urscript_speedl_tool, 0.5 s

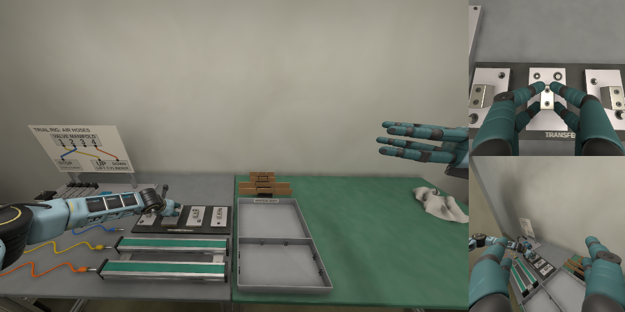R 320 129 299, -77 7 63, 63 18 75, 112, tips 19 -66 131, 19 66 131, -19 66 131, -19 -66 131. L -296 596 501, 1 85 52, 100 0 -1, 5, tips 18 11 128, 19 -10 129, -19 -15 130, -19 16 130. Base. Camera 1515, 0 51 86, 100 0 0

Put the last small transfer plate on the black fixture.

speedl(in_tool([0.000, 0.000, -0.001, 0.00, 0.00, 0.00]), a=5) # right
rq_move(0) # right
set_thumb([0.000, 0.000, 0.000]) # right
set_index([0.000, 0.000, 0.000]) # right
set_middle([0.000, 0.000, 0.000]) # right
set_ring([0.000, 0.000, 0.000]) # right
speedl(in_tool([-0.006, 0.001, 0.010, 0.00, 0.00, 0.00]), a=5) # left
rq_move(255) # left
set_thumb([0.000, 0.000, 0.000]) # left
set_index([0.000, 0.000, 0.000]) # left
set_middle([0.000, 0.000, 0.000]) # left
set_ring([0.000, 0.000, 0.000]) # left
set_base([0.000, 0.000, 0.000])
